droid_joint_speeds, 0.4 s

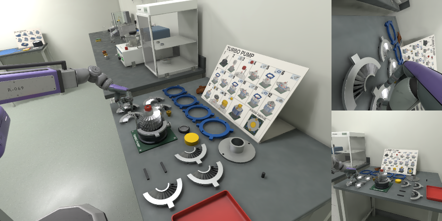R joints -18 77 44 -48 -62 36, 627 46 44, -10 -52 -85, 98 -20 0, 12, tips 15 26 122, 15 69 123, 6 36 87, -9 31 78, -18 32 70. Torso joints 689. Base. Camera 401 -760 516, 41 73 -54, 83 -54 -11

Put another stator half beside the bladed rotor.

[0.00, -0.11, 0.014, -0.04, 0.07, 0.09, 0.97, 0.000, 0.003, 0.001, 0.002, -0.010, -0.002, -0.002, 0.000, 0.000, 0.000, 0.001, -0.001, -0.002, 0.000, 0.002, 0.000, 0.000, 0.000, 0.000]
